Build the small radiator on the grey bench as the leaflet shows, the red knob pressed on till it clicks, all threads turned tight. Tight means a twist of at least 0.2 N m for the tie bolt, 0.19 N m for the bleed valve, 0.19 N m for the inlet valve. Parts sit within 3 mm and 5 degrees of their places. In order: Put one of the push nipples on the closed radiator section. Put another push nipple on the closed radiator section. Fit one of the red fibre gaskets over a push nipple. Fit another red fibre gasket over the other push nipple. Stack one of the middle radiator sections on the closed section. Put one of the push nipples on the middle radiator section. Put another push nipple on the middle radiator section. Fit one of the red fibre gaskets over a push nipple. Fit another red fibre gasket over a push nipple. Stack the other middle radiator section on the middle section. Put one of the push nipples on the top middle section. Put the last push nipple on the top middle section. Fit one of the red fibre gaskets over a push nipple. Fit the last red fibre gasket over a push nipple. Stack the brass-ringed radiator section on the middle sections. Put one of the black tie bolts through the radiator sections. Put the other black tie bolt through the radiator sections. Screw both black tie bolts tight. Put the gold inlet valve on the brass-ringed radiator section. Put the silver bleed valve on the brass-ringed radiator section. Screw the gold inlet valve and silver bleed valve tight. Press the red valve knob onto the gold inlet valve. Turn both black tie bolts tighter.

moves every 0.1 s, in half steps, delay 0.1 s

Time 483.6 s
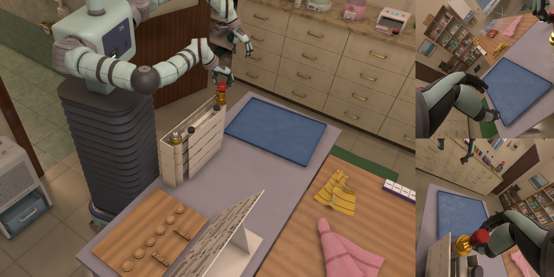C544 R522706538500600500599500516025t513520604i520558605m505559605e456658472 L544702595500600500414501551050t513491605i520429606m506429606e481648667

R496508499
R496504499
R496504499
R496504499
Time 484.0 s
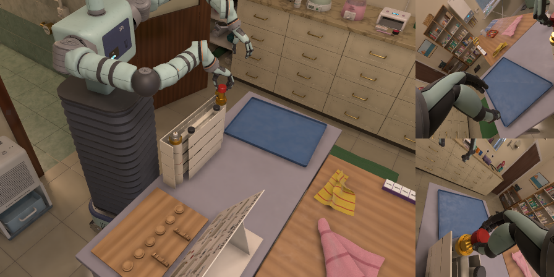C544 R522708538500600500599500516025t513520604i520558605m505559605e456660472 L544702595500600500414501551050t513491605i520429606m506429606e481648667

R496504499t503535485i497482494
R496506499
R496510499
R496512499499500502500
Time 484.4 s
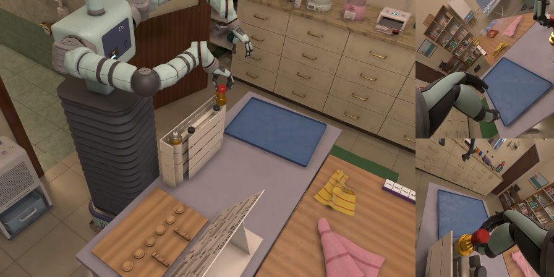C544 R522709538501600500599499516025t513520604i519558605m505559605e456661472 L544701595500600500414501551050t513491605i520429606m506429606e481648667

R497514497
hold
Ri499482494m499482492
hold
hold
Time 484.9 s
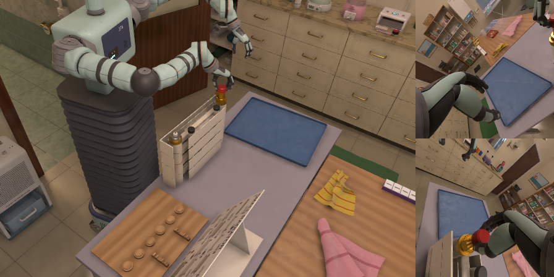C544 R522709538501600500599499516025t512520604i519558605m505559605e456661473 L544701595500600500414501551050t513491605i520429606m506429606e481648667

R497516497
hold
R497516497
hold
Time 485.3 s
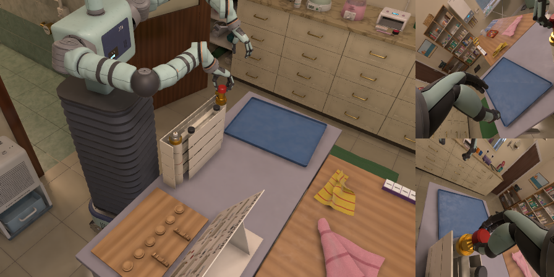C544 R522709538501600500599500516025t512521604i520557605m503559604e456661473 L544701595500600500414501551050t513491605i520429606m506429606e481648667

hold
R497512497
R497508497
R497504497
R496500499
R496498499
hold
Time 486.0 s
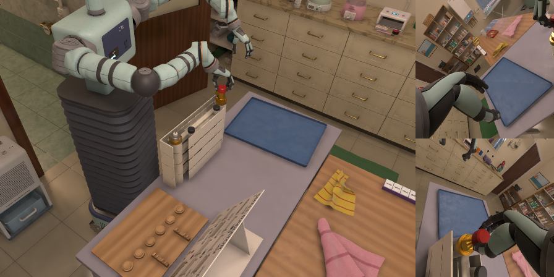C544 R522709538500600500599500516025t512520604i520557605m503559604e456661473 L544702595500600500414501551050t513491605i520429606m506429606e481648667

R496496499
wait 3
R496502499t502521494i498490498m501490497
Rt500502500i500499500m500499500
R496492499t500499500i500501500m500501500
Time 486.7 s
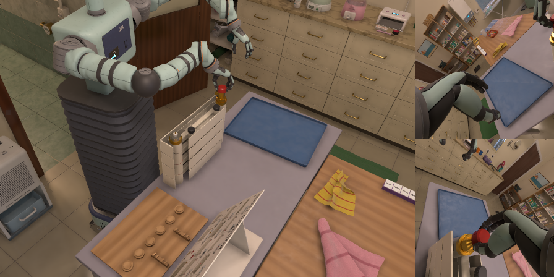C544 R522709538500600500599500516026t512520604i520558605m503559605e456661472 L544701595500600500414501551050t513491605i520429606m506429606e481648667

R496480499t500499500i500501500m500501500
R496462499t500499500i500501500m500501500
R496452499t500499499i500502499m500502499
R494468498t500492500i500508500m500508500
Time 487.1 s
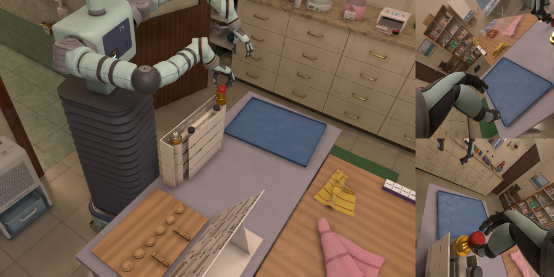C544 R522704538500600500599500516031t512517604i521560605m503561605e456658472 L545702595500600500414500551050t513491605i520429606m506429606e481648667

Rt500489500i500512500m501512500
Ri499509500m502509500
R498498499i499505500m502504500
Rt501498500
